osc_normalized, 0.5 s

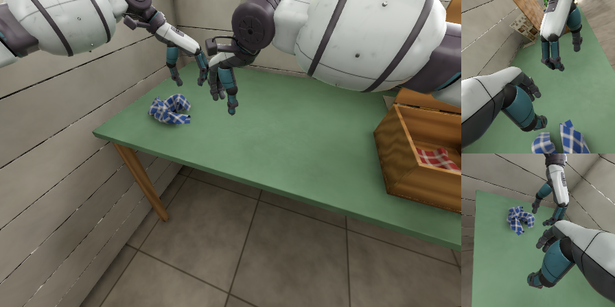R 722 189 150, -1 -1 -100, 71 71 -1, 70, tips 22 13 153, 30 103 155, 6 103 155. L 816 348 151, -1 -1 -100, -43 90 0, 50, tips 21 -23 153, 30 -93 155, 6 -93 155. Base. Camera 252 24 441, 66 21 -72, 30 -95 0

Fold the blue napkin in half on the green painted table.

[-0.153, 0.620, -0.086, 0.002, -0.007, -0.168, -0.18, 0.000, 0.000, 0.000, 0.000, 0.000, 0.000, 0.000, 0.000, 0.000, 0.114, 0.727, -0.079, 0.009, 0.007, 0.115, 0.16, 0.000, 0.000, 0.000, 0.000, 0.000, 0.000, 0.000, 0.000, 0.000, 0.000, 0.000, 0.000]
